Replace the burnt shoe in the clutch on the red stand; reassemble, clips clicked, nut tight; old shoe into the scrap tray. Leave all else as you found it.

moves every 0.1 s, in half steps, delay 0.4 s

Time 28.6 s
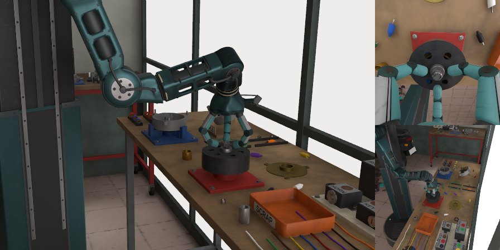C515 R532595552500600500485500401045t500469637i527515637m474515636e466549520

R514502464
R468500474
R440500500
R434500526
R456500546t500507497i499500500
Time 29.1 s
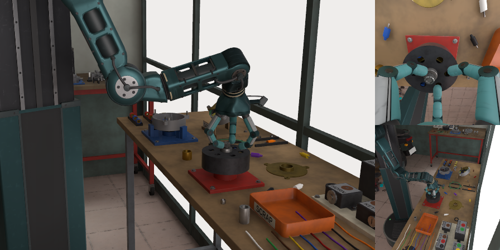C515 R536595547500600500485500401045t500469637i527515637m474515636e469548518

R494498558
R532502550t500501500
R556500540
R562502514i493496498
R554500480500498500500i497498499
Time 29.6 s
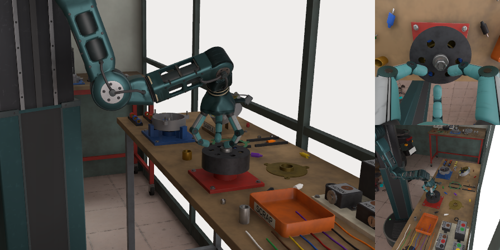C515 R526595553500600499485499401046t500470636i529517637m474515636e462550520

R528498450
R506498428
R480498436i501500500m507496498
R456502460
R444502502m501499500
